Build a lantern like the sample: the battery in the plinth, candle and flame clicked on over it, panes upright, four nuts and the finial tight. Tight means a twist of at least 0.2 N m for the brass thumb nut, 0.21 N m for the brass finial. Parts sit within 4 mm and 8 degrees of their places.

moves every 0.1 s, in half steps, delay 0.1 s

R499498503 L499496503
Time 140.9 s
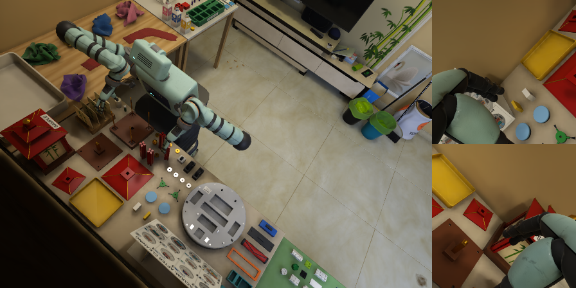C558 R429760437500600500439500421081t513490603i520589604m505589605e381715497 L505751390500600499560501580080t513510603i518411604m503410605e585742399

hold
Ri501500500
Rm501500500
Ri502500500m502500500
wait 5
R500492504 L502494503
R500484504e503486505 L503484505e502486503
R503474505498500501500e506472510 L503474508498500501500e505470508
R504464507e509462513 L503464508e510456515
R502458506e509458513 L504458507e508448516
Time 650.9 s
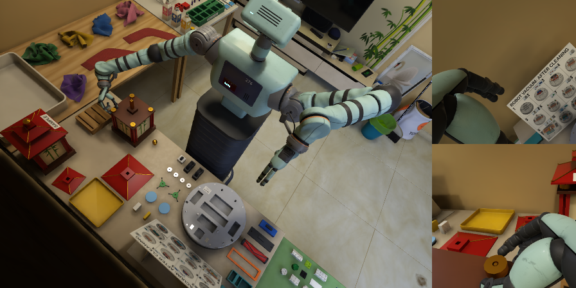C558 R429783449567558454443500418017t512518604i513560605m505537562e477731505 L580671330500600499561501579080t513510603i518411604m503410605e663623378

Rt500504500i499495500
Rt500504500i500495500
R504496502500508500500t500504500i500494500
R504496502500522500500t500505500i500499500
R505498504500532500500t500505499i501493498
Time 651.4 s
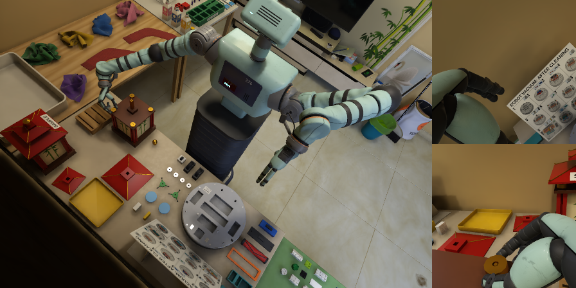C558 R429783449563558449437501423011t512522605i512556606m505537562e480732509 L580671330500600499561501579080t513510603i518411604m503410605e663623378

R506498506500536500500t502514495i503484494m500500498
R506496506498538501500t503523491i505476490m500500497
R507496503498538501500t503524491i504474489
R505496504500530500500i505475489m500500497
hold
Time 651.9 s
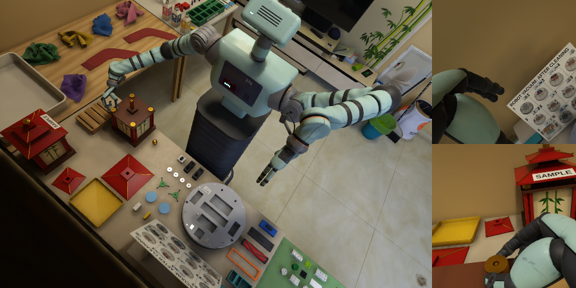C558 R430783449543559432415501447008t511525604i514555606m506537559e493735520 L580671330500600499561501579080t513510603i518411604m503410605e663623378

R501496502498504501500t505522492m500500497
hold
hold
Rt502512497i502487496
Rt499500500i500500501m500500501
Rt500499500i500501500
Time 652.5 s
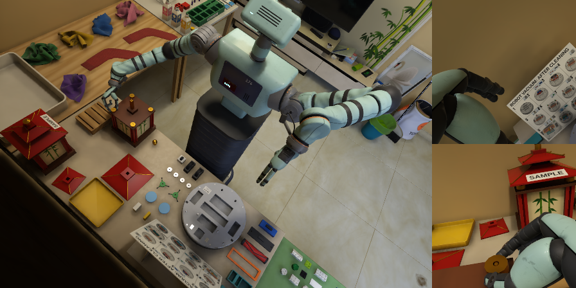C558 R430783449542558431414500448010t511524604i512556606m506537556e494736520 L580671330500600499561501579080t513510603i518411604m503410605e663623378

Rt500498500i500501500
Rt500498500i500501499
Rt500497500i500502499
Rt501492500i500508499m500500502
Rm500499503
Rt501494500i500504500m500500504
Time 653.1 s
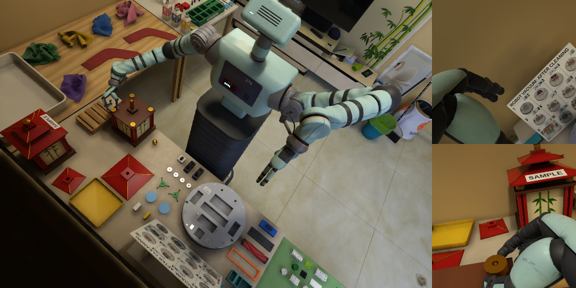C558 R430783449542558430414500449019t511518604i512562605m506537558e494736520 L580671330500600499561501579080t513510603i518411604m503410605e663623378

hold
hold
hold
R501498497500492500500t501500500
R498498497500478500500m500500501
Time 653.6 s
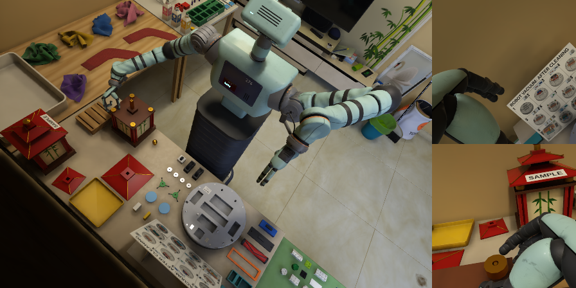C558 R430783449543558431416500446024t512514604i512565605m506537562e493735519 L580671330500600499561501579080t513510603i518411604m503410605e663623378

R496498498502468499500
R498498497502460499500
R497498495500460500500
R495496496500464500500
R499496498501474502500
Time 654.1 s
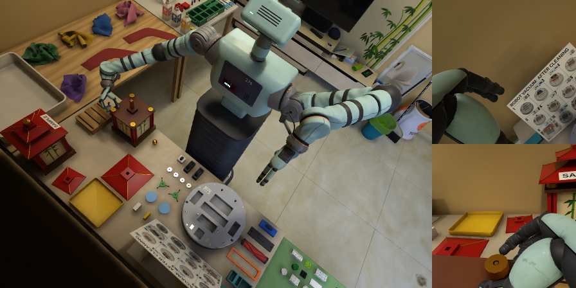C558 R429783449564558450438500421024t513514604i512564605m506537563e479732507 L580671330500600499561501579080t513510603i518411604m503410605e663623378

R502494499501488502500
hold
hold
hold
R501498502t500504500i500495500
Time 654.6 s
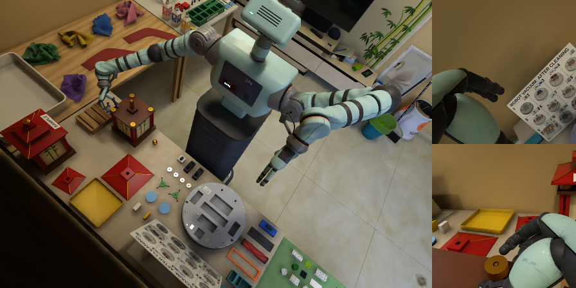C558 R430783449566558453443500418024t513514604i512564605m506537563e477731505 L580671330500600499561501579080t513510603i518411604m503410605e663623378

hold
R500498500t500504500i500495500
Rt500503500i500495500
Rt500503500i500495500
R502496499500502500500t499503500i500495500
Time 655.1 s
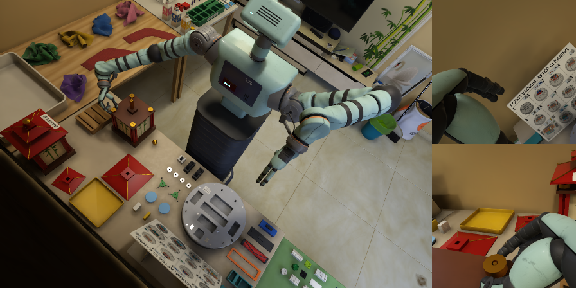C558 R429783449567558453443500418015t513519604i512557605m506537563e477731505 L580671330500600499561501579080t513510603i518411604m503410605e663623378

R503498501500518500500t499503500i501500500
R505498504500534500500t500503500i500501500
R507496507500542500500t500503500i501495499
R508496505500544500500t501512497i502485496m500500498
R507496503500544500500t502521493i504476491m500500497
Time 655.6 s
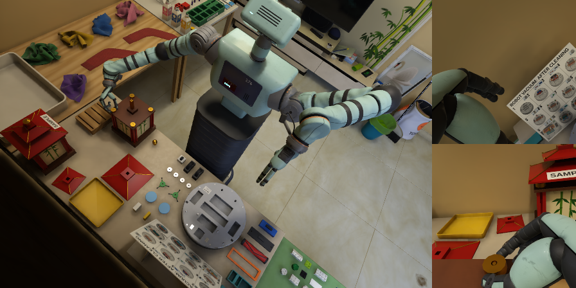C558 R429783449550559436421501439010t513523604i513555605m506537562e489734517 L580671330500600499561501579080t513510603i518411604m503410605e663623378

R507498503498544501500t503522492i504475490
R507496503498542501500t503522492i502475489m500500497
R507496500498540501500
R506498501498526501500m500500497
R501498502t506521492
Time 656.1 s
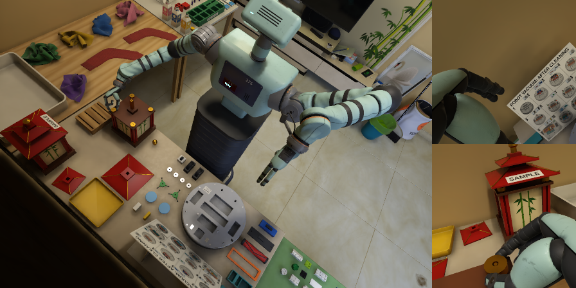C558 R430783449525559423405500469008t510525603i513555606m506537558e501736525 L580671330500600499561501579080t513510603i518411604m503410605e663623378

hold
Rm500500498
Rt505516495i503480493
R501498502500502500500t501506499i500493498m500500499
Rt500499500i500501500m500500501
Ri499501500
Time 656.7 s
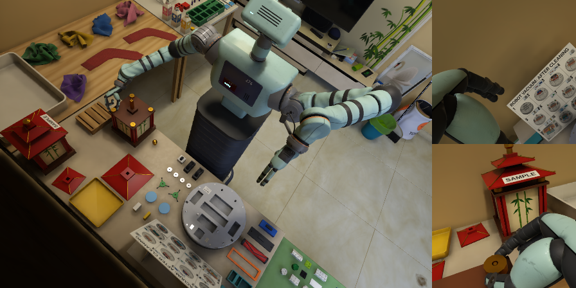C558 R430783449525558423405500470009t511524603i514555606m506537555e501736525 L580671330500600499561501579080t513510603i518411604m503410605e663623378

R500498500t500498500i500501500
Rt500497500i500501500
Rt500494500i500505499m500500501
Rt501490501i500508499m500500504
Rt501489501i499506500m500500505
Rt501491501i499503500
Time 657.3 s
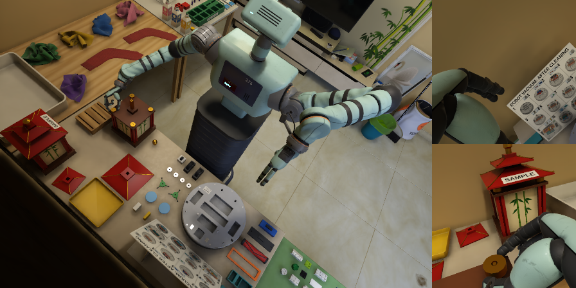C558 R430783449524559423405500470022t512516604i513563605m506537559e501736525 L580671330500600499561501579080t513510603i518411604m503410605e663623378

Rt501498500
Rt501502500m499500501
R500498500500496500500t500503500
R499498498500478500500m500500501
R495498496500458500500
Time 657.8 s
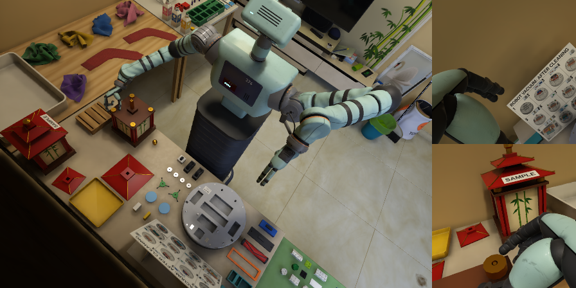C558 R430783449527559424406501467025t513513604i513565605m505537562e499736523 L580671330500600499561501579080t513510603i518411604m503410605e663623378

R492498495500444500500t500501500
R492498495500436500500
R494496494500438500500
R494496494502448499500
R496494498503468501500
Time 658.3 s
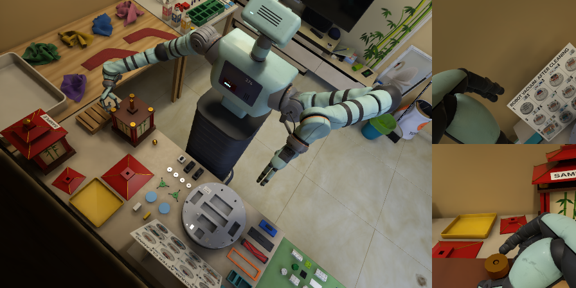C558 R429783449562558447436500423024t513514604i513565605m505537562e479732506 L580671330500600499561501579080t513510603i518411604m503410605e663623378

hold
hold
hold
hold
hold
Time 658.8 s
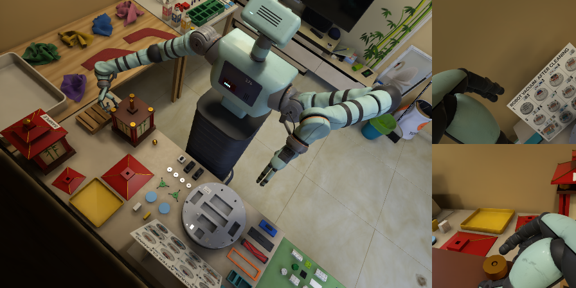C558 R429783449567558454443500418024t513514604i513565605m505537562e477731504 L580671330500600499561501579080t513510603i518411604m503410605e663623378

R502498499 Lm500501500
Li498500500m500513500
Li497500500m500540488
Li496500500m501546471
Li497500500m502535461
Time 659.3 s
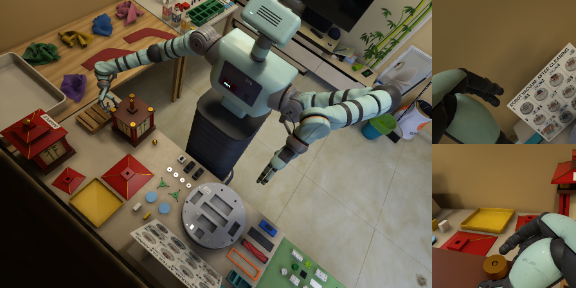C558 R429783449567558454443501418024t513514604i513565605m505537562e477731505 L580671330500600499561501579072t513510603i516411604m503439600e663623378

Lm502515470
hold
Lm500501495
Lm500500498
Rt500498500i500502500
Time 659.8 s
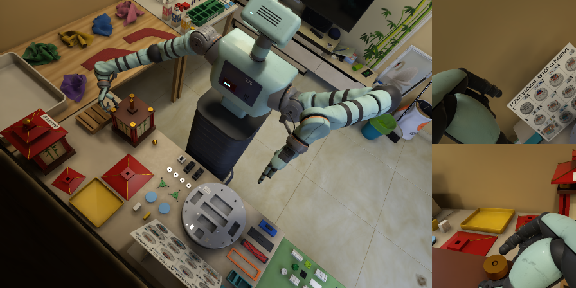C558 R429783449567558454443501418025t513514604i513565605m505537562e477731505 L580671330500600499561501579060t513511603i513412604m505463563e663623378

hold
R494490506
R483480514
R481466515
R491454508
R499440503
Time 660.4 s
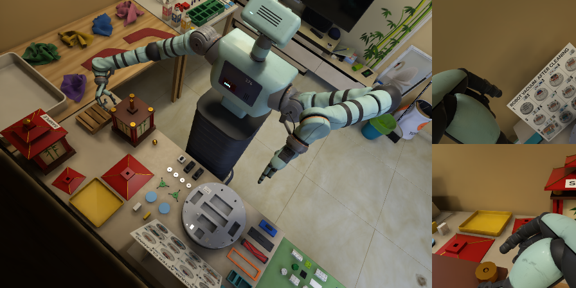C558 R426777451567559454443501418027t513512604i513567605m505537562e475728507 L580671330500600499561501579060t513511603i513412604m505463563e663623378

R501426502
R504422500
R504424500
R502442499
R502472499
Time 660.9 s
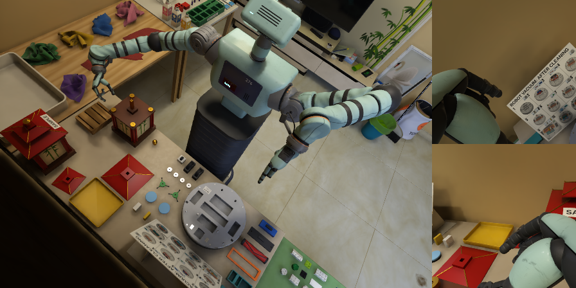C558 R426758451566559454443501418027t513512604i513567605m505537562e476722517 L580671330500600499561501579060t513511603i513412604m505463563e663623378

hold
hold
hold
B500498500
B498491500
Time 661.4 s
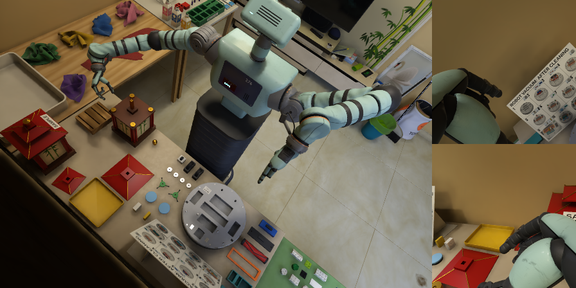C558 R426758451567559454443501418027t513512604i513567605m505537562e475721517 L580671330500600499561501579060t513511603i513412604m505463563e662623378

B496481500
B494472500
B493464500
B491455500
B489448500
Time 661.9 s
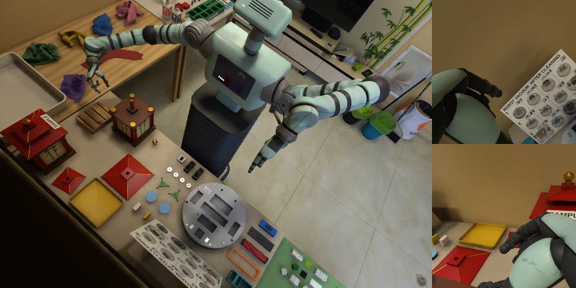C558 R415757464567559454443501418027t513512604i513567605m505537562e464721530 L569671343500600499561501579060t513511603i513412604m505463563e651623392

B488443500
B488439500
B487436500
B487435500
B487436500
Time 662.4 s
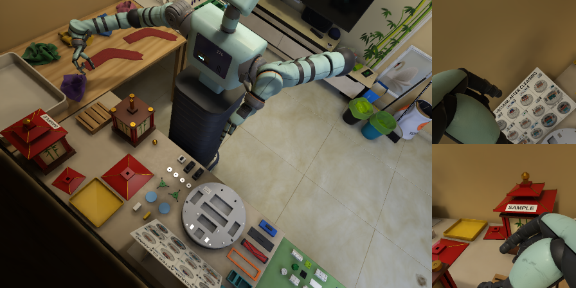C558 R392758491567559454443500418027t513512604i513567605m505537562e441721556 L546671370500600499561501579060t513511603i513412604m505463563e628623418

B487437500
B487440499
B488444499
B490450500
B492458500
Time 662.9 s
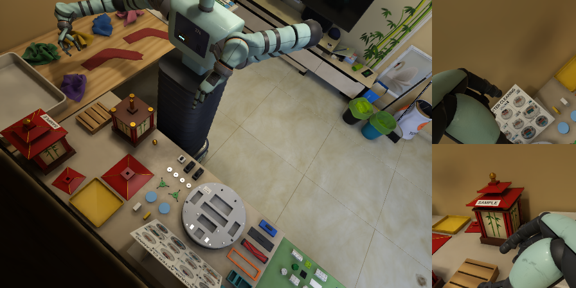C558 R370758517567558454443500418027t513512604i513567605m505537562e420721582 L523670396500600499561501579060t513511603i513412604m505463563e607623442

B493467500
B495475500
B497484500
hold
hold
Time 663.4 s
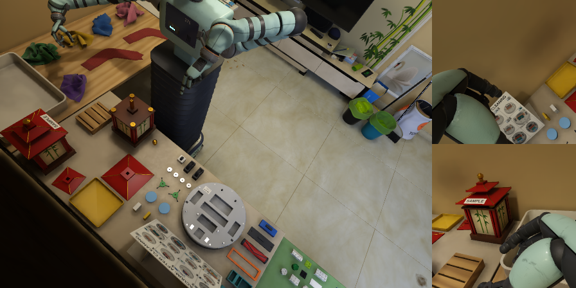C558 R362758526567558454443500418027t513512604i513567605m505537562e412721591 L515670405500600499561501579060t513511603i513412604m505463563e599624451

hold
hold
hold
hold
hold
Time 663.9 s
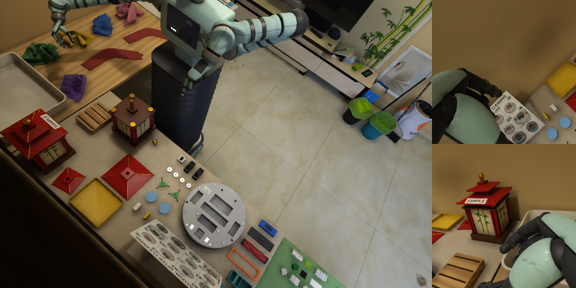C558 R362758525567559454443501418027t513512604i513567605m505537562e412721590 L516671403500600499561501579060t513511603i513412604m505463563e599623452

hold
hold
hold
R503496498
R502506499e502512499 L502508499e498508501
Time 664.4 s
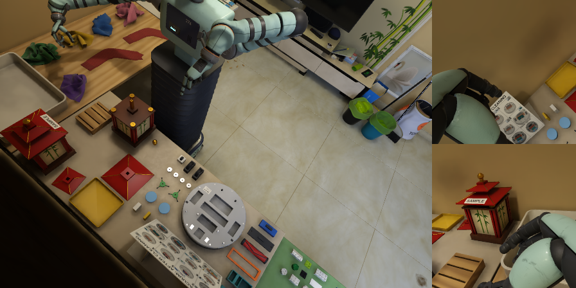C558 R362758525567559454443501418027t513512604i513567605m505537562e412721590 L516671404500600499561501579060t513511603i513412604m505463563e599623452

R501522502e501528497 L500522500e498522501
R501538502e501542497 L501538502e498538501
R502546499e501550494 L502546499e500544500
R502546499e501550494 L502546499e499544498
R502536499e500542500 L502538499e499542498
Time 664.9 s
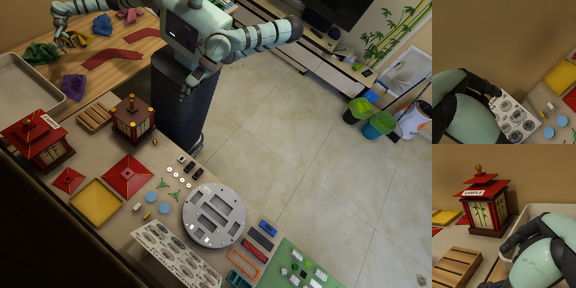C558 R362769525567558454443501418027t513512604i513567605m505537562e412733589 L516682404500600499561501579060t513511603i513412604m505463563e599632451

R502534499e499540503 L503536498e499542498
R503534501e499542503 L504536500e502544499
R503530501e499540503 L504532502e502544499
R503518501e499532506 L504520502e501538502
Re499516506 L503504501e499520503
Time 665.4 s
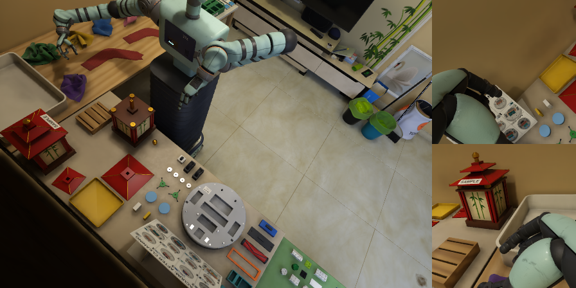C558 R362779525567559454443501418027t513512604i513567605m505537562e412744590 L516692404500600499561501579060t513511603i513412604m505463563e599644451

L503496501
hold
hold
hold
hold
R500498500 L503498498
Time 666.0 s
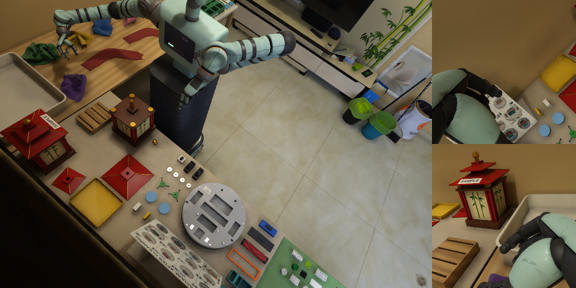C558 R362778525567558454443500418027t513512604i513567605m505537562e412744590 L516691404500600499561501579060t513511603i513412604m505463563e599645451

L510496496498500501500
L515496493494502502500
L521496489491502501500
L525494487491502501500
L526496486491504501500e529530489
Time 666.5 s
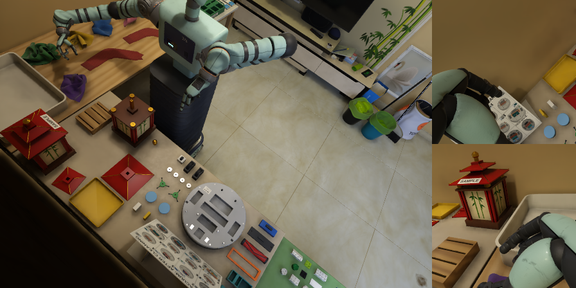C558 R362778525567558454443500418027t513512604i513567605m505537562e412744590 L519691402499600494562505578060t513511603i513412604m505463563e603648451

L524498485488506500500e533540481
L521500484486510500500e530542481
L515504483484512501500e528546477
L506506487483514499500e522550467
L494504490479516497500e512550459
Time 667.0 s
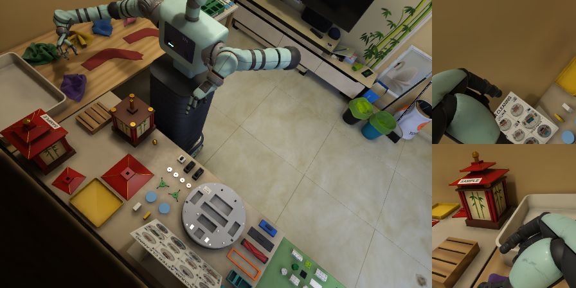C558 R362778525567558454443500418027t513512604i513567605m505537562e412744590 L524691397496599483568515572060t513511603i513412604m505463563e610658447

L479504492476520496500e502550451
L466502498472524494500e491548444
L451496505469528492500e477538439
L436490515463532490500e462526437
L421484525456536488500e446512435
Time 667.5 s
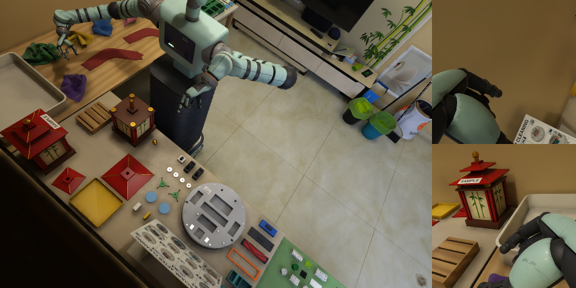C558 R362778525567559454443500418027t513512604i513567605m505537562e412744590 L514691396495590457584527547060t513511603i513412604m505463563e607672429

L395490536451546479500e414504422
L373524539456558469500e387510413
L368578527475562464500e374544414
L379630518496558464500e381596422
L399662520512554471500e397640443
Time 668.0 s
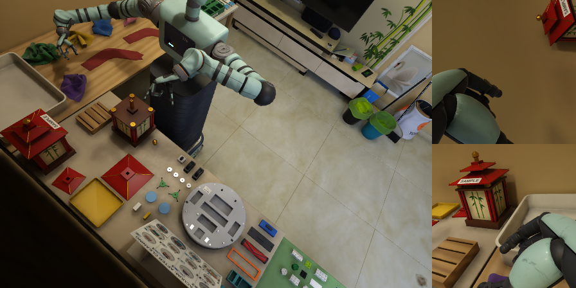C558 R362778525567558454443501418027t513512604i513567605m505537562e412744590 L481701403487574434599510492060t513511603i513412604m505463563e576683406

L420674530522550479500e418668469
L441670542530540488500e440680498
L464658551540528496500e462678526
L491638553555510501500e492666548
L520610549568490502500e522640560
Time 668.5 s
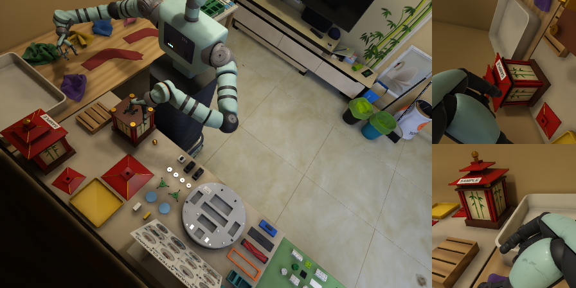C558 R362778525567558454443501418027t513512604i513567605m505537562e412744590 L462746415479591464590504457060t513511603i513412604m505463563e562728407

L545578540578472500500e545610564
L562546529586460497500e561582563
L571522519588456496500e569560560
L574506512584456494500e571542555
L571496507577458491500e566528551
